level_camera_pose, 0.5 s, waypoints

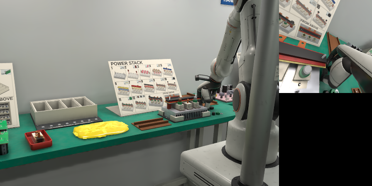R 359 393 1322, 0 100 1, -12 -1 99, 0, tips 24 51 155, 26 83 156, 9 62 92, -14 59 82, -31 58 75. Base. Camera 398, 0 22 97, 100 -2 0
R590598580500600501488499599000t500500500i500500500m500500500r500500500l500500500 B500500500

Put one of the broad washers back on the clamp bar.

R587576579499600501489499599000t500502499i501497500m500500504r500500502l500499503
